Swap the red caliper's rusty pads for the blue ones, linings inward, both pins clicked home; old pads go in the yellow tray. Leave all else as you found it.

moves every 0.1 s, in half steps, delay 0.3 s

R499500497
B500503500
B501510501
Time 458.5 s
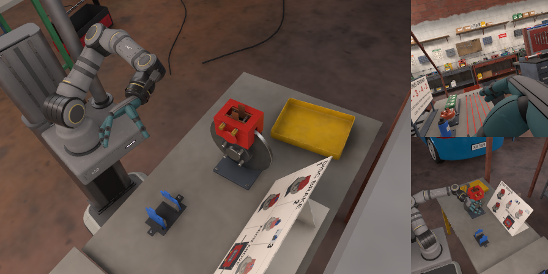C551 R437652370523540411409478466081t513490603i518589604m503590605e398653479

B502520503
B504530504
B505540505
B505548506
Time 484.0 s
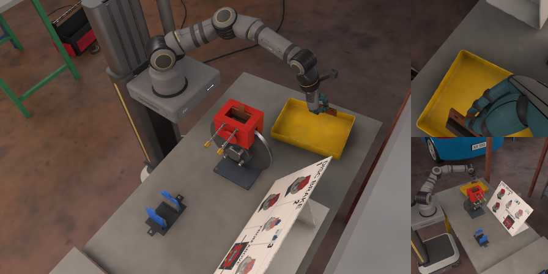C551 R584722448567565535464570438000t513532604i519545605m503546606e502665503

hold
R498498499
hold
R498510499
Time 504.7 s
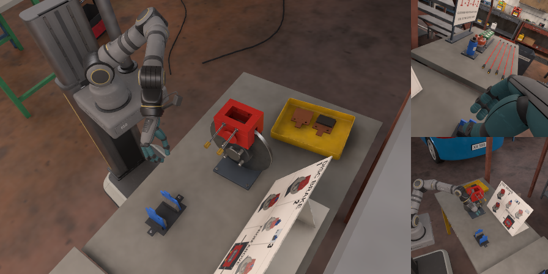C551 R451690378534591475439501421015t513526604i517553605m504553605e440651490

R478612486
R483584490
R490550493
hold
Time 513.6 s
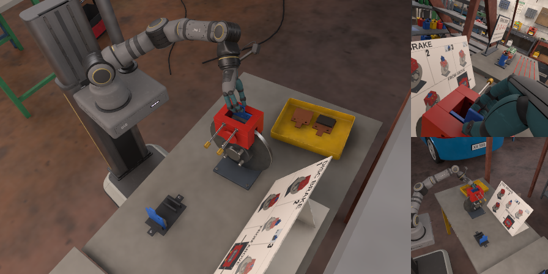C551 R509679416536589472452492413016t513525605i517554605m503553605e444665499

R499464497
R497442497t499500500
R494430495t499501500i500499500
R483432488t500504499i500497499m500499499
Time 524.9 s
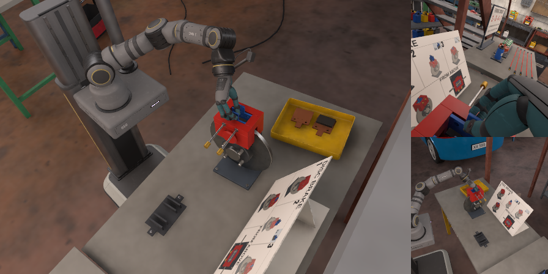C551 R504679408538589474446498416011t513527604i517550605m504550605e444663495

R497462497t500504500i501498500m500497500
R496442494501496498500t500505500i500496500m500495500
R493432490502492496500t500505500m500495500e493470481
R489444486501486492500t500503499i500499499m500499499
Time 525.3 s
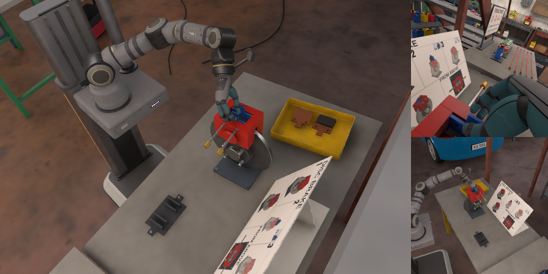C551 R504677408538589474446498416015t513525604i518553605m504553605e444662494

R485464480502478490500t501514495i499492497m500496498
R482484472502470486500t500502499i500499500m500499500
R478496466504462482500t501511496i500494498m500496499
R473504462503458479500t502517492i500489495m500493497
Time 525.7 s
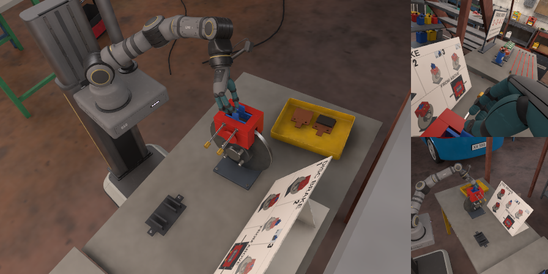C551 R504668407541588476450500413006t513530604i518549604m504549605e443657492

R470508460504456477500t503521489i499486493m500492496
R468508459504456477500t502515493i499489496m500495498
R471508458504454477500t500489504i500505502m500505503
R471510456505454478500t500488504i501503502e453430453
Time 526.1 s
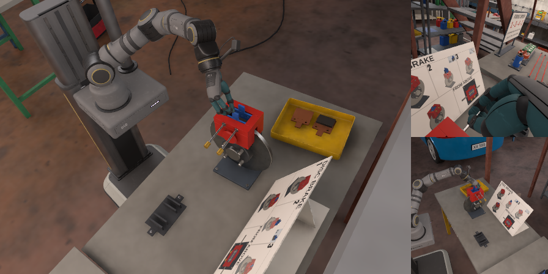C551 R501667402553584488469506405000t513540601i518545603m503544603e438649495

R471510456505454478500e451436438
R471510456506454476500i500501501e452444426
R471508456504454476500e456454419
R473506457504454476500
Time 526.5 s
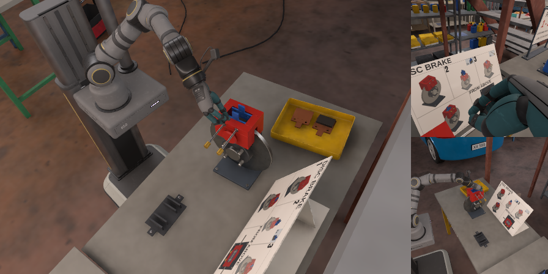C551 R497669395564576508498512401004t512532604i518549605m503548605e431638488

R473506457503454475500t501501501i500499500
R475504458503454475500
R475504458504452476500
R476506456504452477500
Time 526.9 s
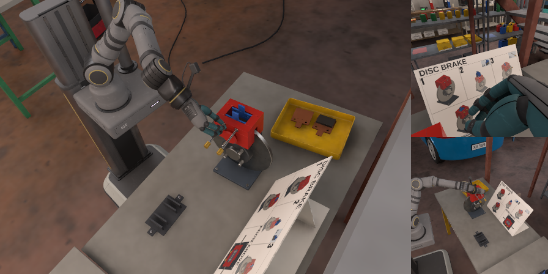C551 R493671390569568524521514403007t512530604i518549606m503548605e425632475

R476508456504452476500
R474508455504454476500
R473508457504454476500
R475508458506456476500
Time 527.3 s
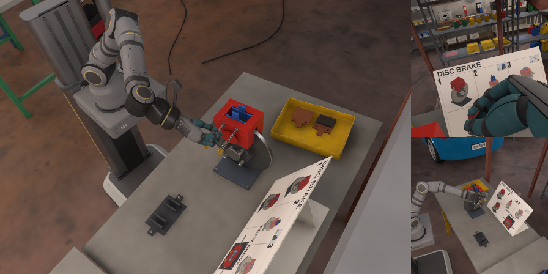C551 R490671384568559544547511412005t513531605i518548606m503548606e424636459

R478512461505456478500
R480522467505462480500
R481536474504468482500
R487556485504476486500
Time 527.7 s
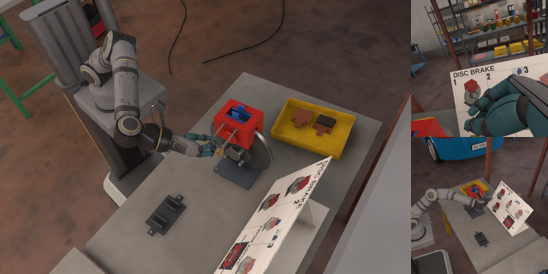C551 R486672377560549563570505429005t513531605i518548606m503548606e421646442

R494574493
R500574500
R501566503e512524497
R501542503e513516501
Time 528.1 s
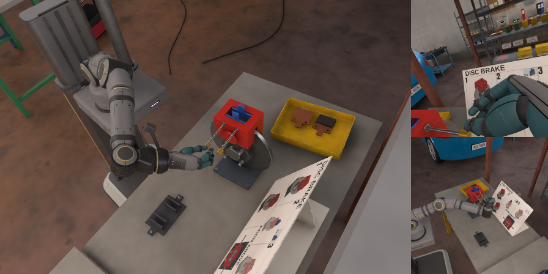C551 R484680375553543573581501441005t513531605i518548606m503548606e418658431

R499524502500500500500
hold
hold
hold
